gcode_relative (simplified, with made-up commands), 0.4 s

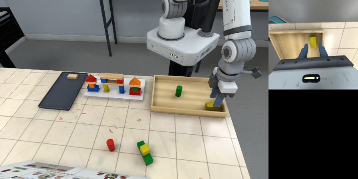R 332 426 64, 0 -1 -100, 75 66 0, 37. Base. Camera 847 526 566, -47 -53 -71, -72 70 -4

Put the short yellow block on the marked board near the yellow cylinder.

G91 G1 X0.3 Y0.5 Z-6.9
